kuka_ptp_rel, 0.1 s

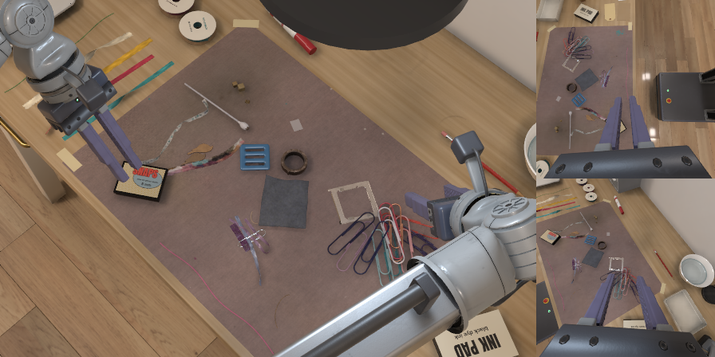R joints 13 143 175 34 -78 106, 826 -215 245, 32 49 -81, 84 -54 0, 40. L joints 5 49 77 29 -90 91, 586 97 230, 4 -48 -88, -100 -9 0, 13. Torso joints 699. Camera 405 -339 1046, 33 32 -89, 71 -71 1

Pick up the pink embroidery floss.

R: PTP_REL {A1 -0.05, A2 0.1, A3 0.1, A4 -0.25, A5 -0.03, A6 0.11}
L: PTP_REL {A1 -0.08, A2 0.3, A3 0.2, A4 -0.21, A5 0.05, A6 0.09}
SET_torso({t1 -9.6})
